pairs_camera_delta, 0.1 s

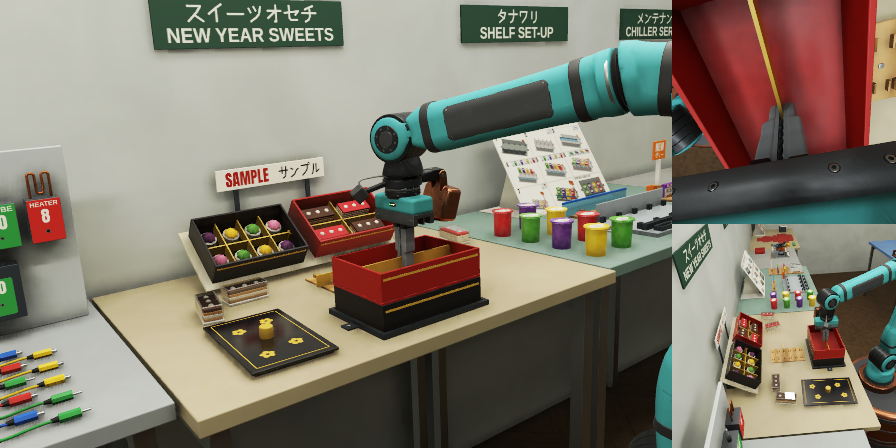R 128 65 1105, 7 97 21, -54 -14 83, 2. Camera 1246, -7 -97 -22

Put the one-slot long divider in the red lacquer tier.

position x=+0 y=+8 z=+2 grip=-2
